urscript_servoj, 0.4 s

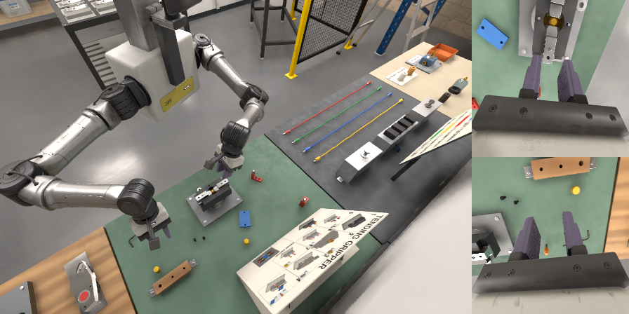R joints 107 85 -104 116 -105 83 48, 449 -495 180, 28 -18 -94, -30 -95 9, 34. L joints 74 -9 -64 76 -104 96 -32, 477 -195 177, -11 -30 -95, -94 34 0, 26. Torso joints 342. Base. Camera 756 -530 868, -33 49 -81, 83 56 0
servoj([1.8590, 1.4764, -1.8110, 2.0169, -1.8290, 1.4482, 0.8408]) # right
rq_move(163) # right
servoj([1.2844, -0.1588, -1.1167, 1.3182, -1.8168, 1.6809, -0.5518]) # left
rq_move(185) # left
set_torso([0.342])
set_base([0.000, 0.000, 0.0000])

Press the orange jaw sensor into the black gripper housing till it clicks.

servoj([1.8619, 1.4845, -1.8093, 2.0141, -1.8293, 1.4530, 0.8281]) # right
servoj([1.2839, -0.1681, -1.1174, 1.3111, -1.8180, 1.6758, -0.5501]) # left
set_base([-0.002, -0.006, -0.0163])
